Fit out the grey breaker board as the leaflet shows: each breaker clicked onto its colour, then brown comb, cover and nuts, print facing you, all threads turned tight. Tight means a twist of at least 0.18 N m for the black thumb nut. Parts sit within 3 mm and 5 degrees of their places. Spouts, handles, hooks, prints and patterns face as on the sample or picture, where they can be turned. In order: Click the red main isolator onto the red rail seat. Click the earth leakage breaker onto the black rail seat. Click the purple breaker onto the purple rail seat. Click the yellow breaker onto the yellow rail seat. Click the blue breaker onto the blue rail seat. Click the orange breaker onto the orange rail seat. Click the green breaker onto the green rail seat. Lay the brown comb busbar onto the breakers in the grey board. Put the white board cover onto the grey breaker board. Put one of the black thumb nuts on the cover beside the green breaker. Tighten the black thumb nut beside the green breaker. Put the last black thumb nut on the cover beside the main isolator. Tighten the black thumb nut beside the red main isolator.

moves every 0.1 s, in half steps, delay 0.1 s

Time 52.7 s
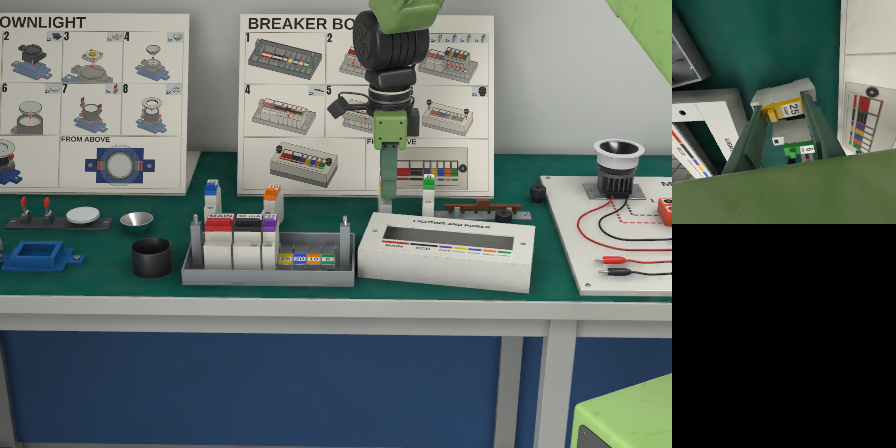C525 R521676648500600500498500600044e553523582

R499464499
R491448489
R480440478
R461436457500502500500
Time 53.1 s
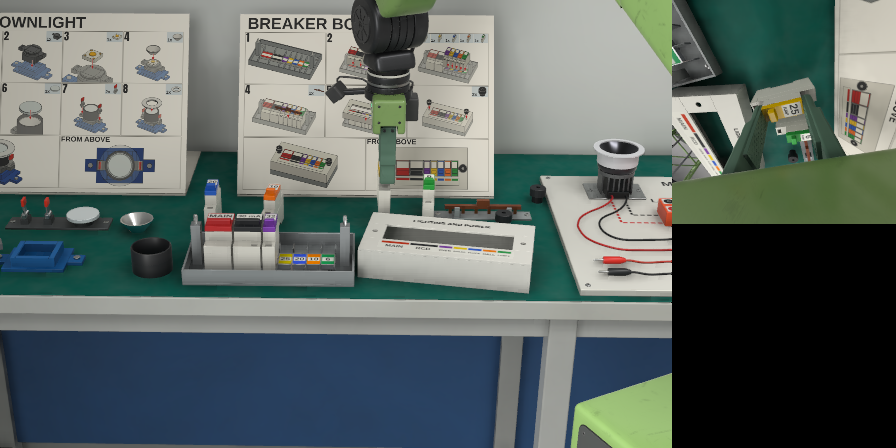C525 R520668646500600500498500600044e553518579

R445440436
R433448425
R429458421
R427466420499502501500
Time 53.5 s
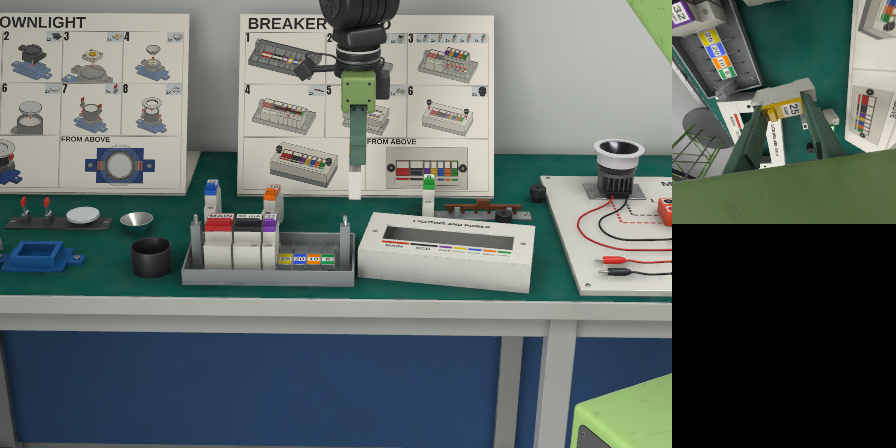C525 R507656633500600501499499600044e548507568

R426472418
R429482421
R433496425
R448512442500502500500
